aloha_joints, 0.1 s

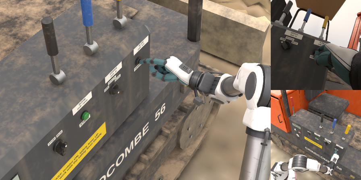R joints 120 35 19 111 -73 -67 46, 334 -737 1065, 72 -39 -58, 32 -55 77, 0, tips 33 78 94, 30 106 123, 6 40 64, -10 38 59. Camera 576 276 2094, -12 -68 -73, -98 19 -1
[2.086, 0.603, 0.337, 1.929, -1.281, -1.162, 0.809, 0.00, 0.033, 0.078, 0.094, 0.030, 0.106, 0.123, 0.006, 0.040, 0.064, -0.010, 0.038, 0.059]

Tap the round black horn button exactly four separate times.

[2.094, 0.591, 0.329, 1.945, -1.297, -1.163, 0.816, 0.00, 0.032, 0.078, 0.095, 0.028, 0.110, 0.122, 0.005, 0.040, 0.064, -0.010, 0.037, 0.059]
